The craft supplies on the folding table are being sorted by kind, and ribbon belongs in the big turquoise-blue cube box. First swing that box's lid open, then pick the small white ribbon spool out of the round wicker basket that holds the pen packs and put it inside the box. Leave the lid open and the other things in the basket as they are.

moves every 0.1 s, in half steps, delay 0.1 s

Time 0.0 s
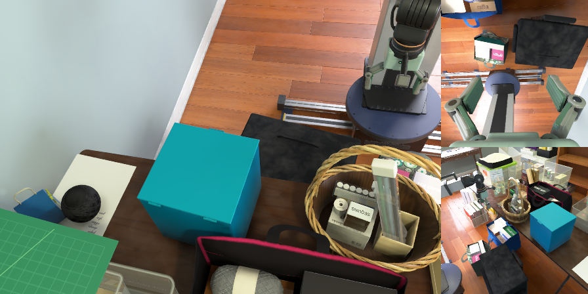C555 R581682411500600500403500525096e594628432

hold
B500496495
B500487483
B501474466
B501461451
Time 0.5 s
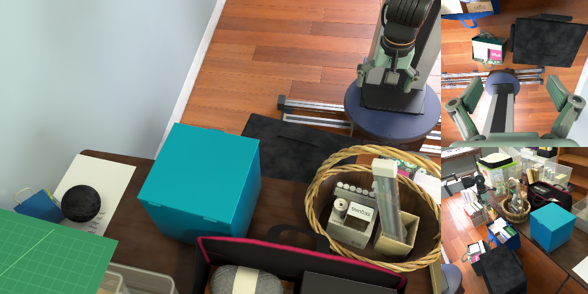C555 R574682415500600500404500528096e590628434

B502452439
B506447433
B509446431
B510449434
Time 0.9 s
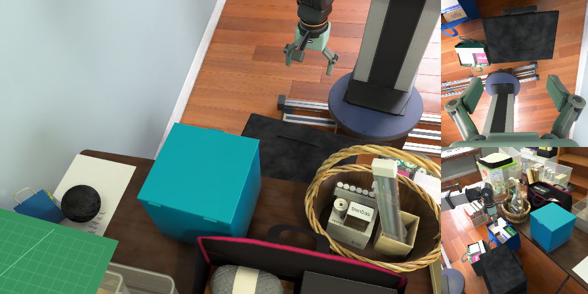C555 R529682438500600500411500545096e552628453

B511456442
B511467454
B508479470
B503491487
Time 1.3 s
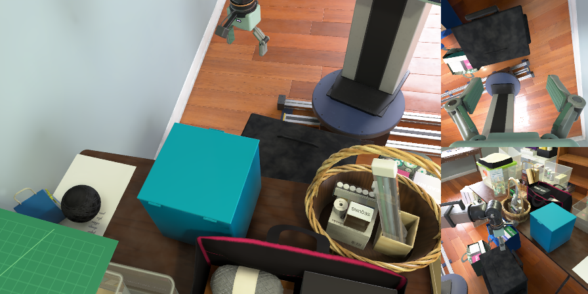C555 R493683461500600500419501559096e515628475

hold
hold
hold
hold
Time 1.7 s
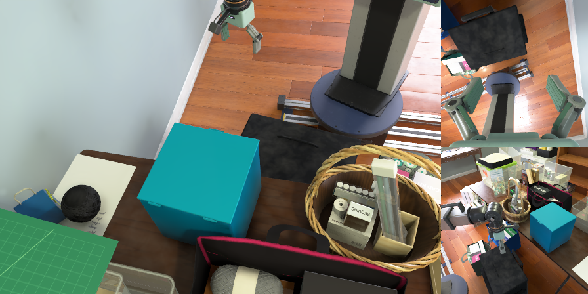C555 R491682463500600500420500560096e511628478

hold
R495500475486512496494
R490500450471526490486
R485502425454540486500
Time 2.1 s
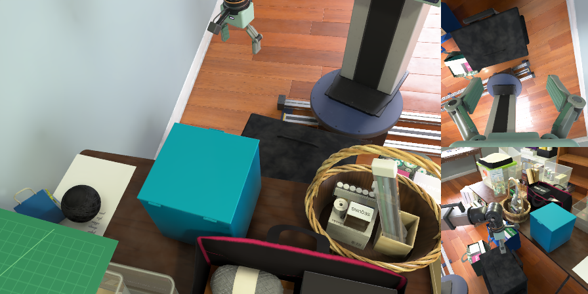C555 R491682461501600496422503563093e511628478

R483502411446546483489
R481500403442550483500
R480498400440552482492
R480498400440552482500
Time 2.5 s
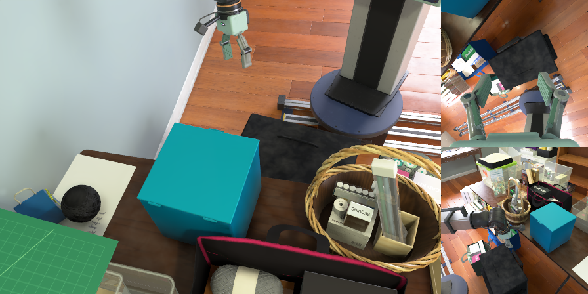C555 R488683446505594465443531576071e506631480

R479498402440552482492
R478498403440552482500
R478498403438552480492
R478498403438552480500
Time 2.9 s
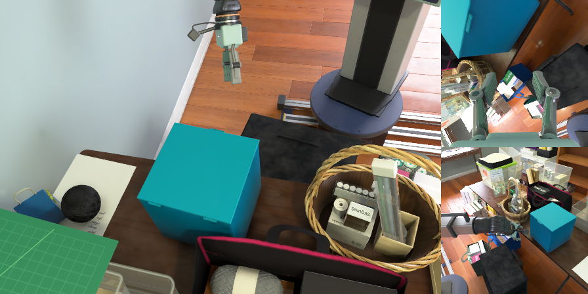C555 R484682427497573431475566571051e506642480

R478498403440552482492
R478498408442552483500
R479498413446550483497
R482498430454540486500
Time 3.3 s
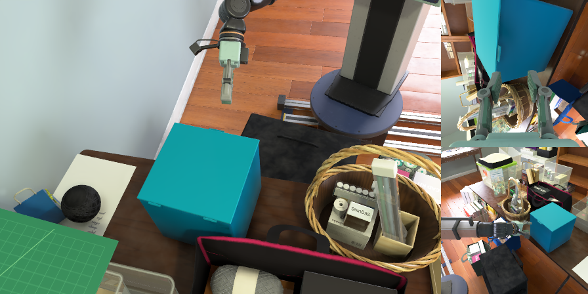C555 R480682411480547414501588547040e511653475

R486500449466530489500
R492500473480518494500
hold
hold
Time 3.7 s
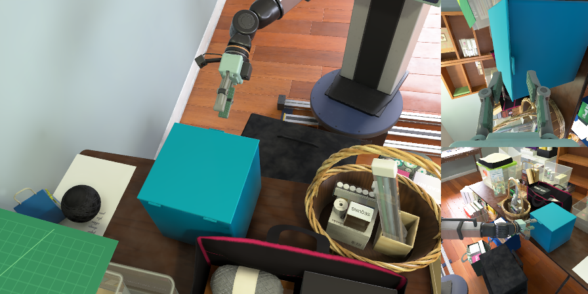C555 R478682404470535411511594533040e514659471

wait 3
R501500498
R502500497
hold
hold
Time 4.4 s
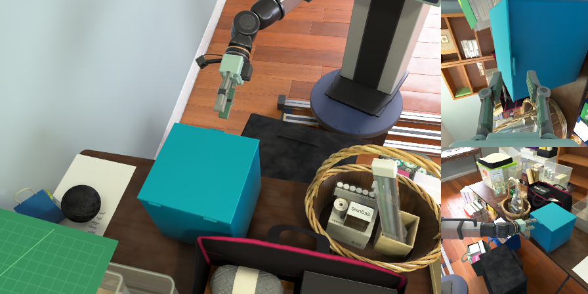C555 R478682404470534411511594532040e514659470

hold
R498506484
R493512467
R489514449
R483510443
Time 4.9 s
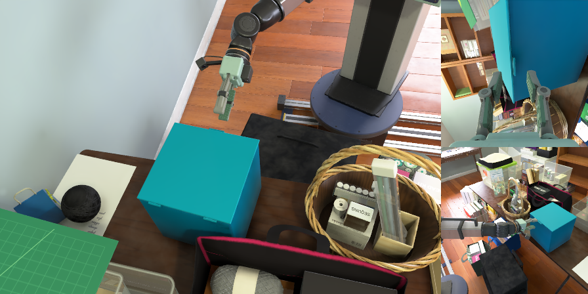C555 R478682402470534411511594532040e514660468

R485504451
R488500463
R493492478
R497484491
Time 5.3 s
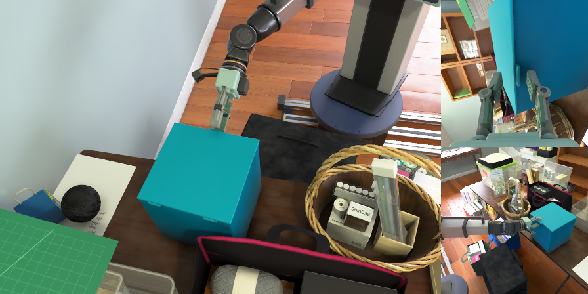C555 R475684393470534411511594532040e510661460

R498474496
R498464499
R497450493
R496436485
